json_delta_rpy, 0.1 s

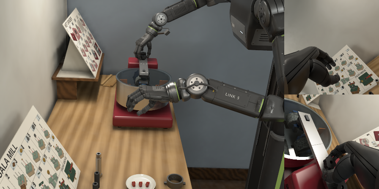R 451 -408 243, -2 -2 -100, 85 52 -3, 37, tips 12 15 104, 20 64 105, 6 64 105, -8 34 54, -18 33 48. L 501 309 304, 57 0 -82, -82 0 -57, 22, tips 12 -22 104, 18 -57 106, 3 -57 106, -11 -58 102, -23 -59 92. Base. Camera 528 1307 795, -4 -91 -40, -100 3 5

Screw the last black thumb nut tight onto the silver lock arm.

{"right": {"position": {"x": 0.3, "y": 0.4, "z": -0.6}, "rotation": {"roll": 0.0, "pitch": 0.1, "yaw": 11.6}}}
